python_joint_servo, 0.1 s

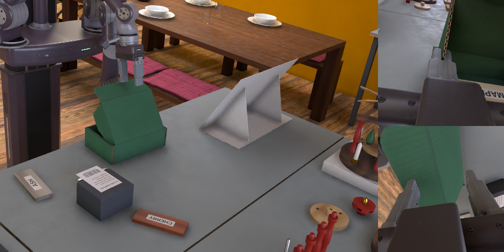R joints -28 33 7 91 -9 39 -54, 498 19 242, 20 -1 -98, 98 -2 20, 71. L joints -22 37 82 68 23 -93 3, 488 106 113, 100 1 -6, 1 -100 1, 2. Torso joints 777. Base. Camera 1636 -946 845, -59 67 -45, 70 70 12
right.servo_j([-0.490, 0.580, 0.121, 1.581, -0.158, 0.688, -0.944])
right.gripper.move(0.071)
left.servo_j([-0.392, 0.652, 1.423, 1.186, 0.399, -1.623, 0.055])
left.gripper.move(0.002)
torso.move(0.777)
base.move(0.000, 0.000, 0.000)

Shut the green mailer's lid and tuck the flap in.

right.servo_j([-0.482, 0.587, 0.133, 1.593, -0.138, 0.669, -0.972])
left.servo_j([-0.392, 0.651, 1.421, 1.187, 0.401, -1.616, 0.055])
left.gripper.move(0.000)
